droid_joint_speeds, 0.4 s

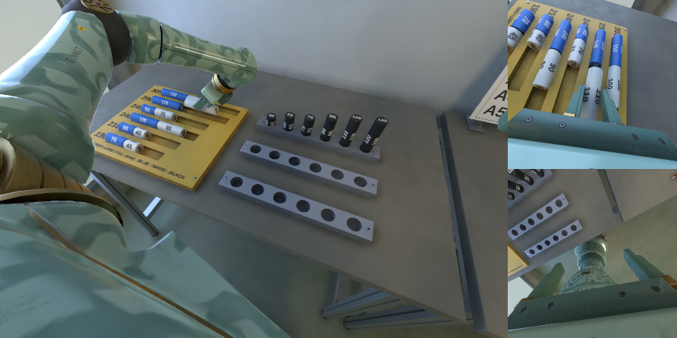R joints 138 29 -93 101 -95 122 -148, 399 -100 354, 0 0 -100, 0 -100 0, 110. L joints 107 52 -124 79 106 -116 -7, 502 539 64, -18 69 -70, 97 25 -1, 29. Torso joints 293. Base. Head 38 52. Camera 144 46 471, 49 38 -79, 61 -79 0

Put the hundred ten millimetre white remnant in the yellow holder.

[0.00, 0.00, 0.00, 0.00, 0.00, 0.00, 0.00, 0.00, -0.04, 0.04, 0.01, -0.02, -0.07, 0.06, -0.05, 1.00, 0.000, 0.000, 0.000, 0.000, 0.00, 0.00]
